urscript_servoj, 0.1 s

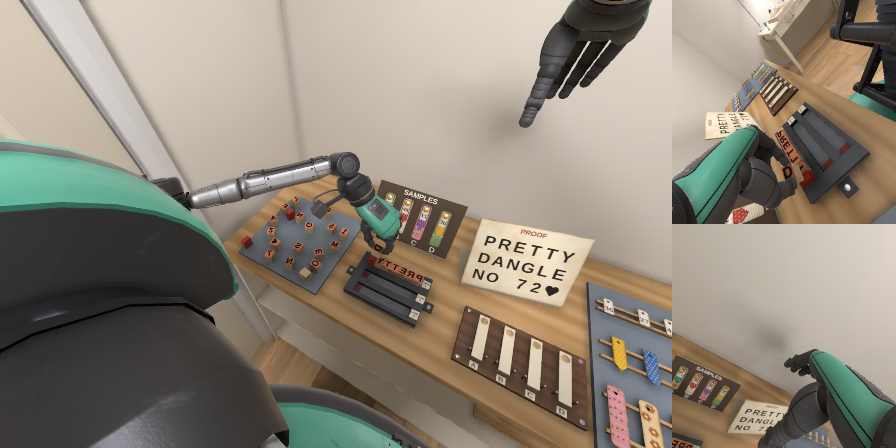R joints 110 11 -85 77 -109 86 -115, 552 52 1225, 0 0 -100, 100 0 0, 96, tips 15 -12 123, 21 106 124, 4 106 125, -13 107 122, -28 104 102. L joints 34 55 -44 98 91 -67 -70, 437 207 887, 11 1 -99, 1 100 2, 9, tips 15 -29 124, 15 -63 125, 6 -45 63, -11 -43 56, -22 -42 51. Torso joints 334. Base. Head 37 46. Camera 83 49 1390, 52 42 -74, 60 -80 -3
servoj([1.9215, 0.1950, -1.4916, 1.3395, -1.8963, 1.5053, -2.0009]) # right
rq_move(0) # right
set_thumb([0.015, -0.012, 0.123]) # right
set_index([0.021, 0.106, 0.124]) # right
set_middle([0.004, 0.106, 0.125]) # right
set_ring([-0.013, 0.107, 0.122]) # right
set_little([-0.028, 0.104, 0.102]) # right
servoj([0.5943, 0.9666, -0.7639, 1.7068, 1.5928, -1.1640, -1.2208]) # left
rq_move(230) # left
set_thumb([0.015, -0.029, 0.124]) # left
set_index([0.015, -0.063, 0.125]) # left
set_middle([0.006, -0.045, 0.063]) # left
set_ring([-0.011, -0.043, 0.056]) # left
set_little([-0.022, -0.042, 0.051]) # left
set_torso([0.334])
set_base([0.000, 0.000, 0.0000])
set_head([0.6489, 0.8006])

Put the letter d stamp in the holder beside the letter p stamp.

servoj([1.9211, 0.1959, -1.4913, 1.3398, -1.8959, 1.5049, -2.0012]) # right
servoj([0.7116, 0.8406, -0.8469, 1.6312, 1.5828, -1.3967, -1.4853]) # left
rq_move(255) # left
set_thumb([0.016, -0.043, 0.120]) # left
set_index([0.017, -0.050, 0.121]) # left
set_ring([-0.011, -0.044, 0.055]) # left
set_little([-0.022, -0.041, 0.051]) # left
set_base([0.000, 0.000, 0.0002])
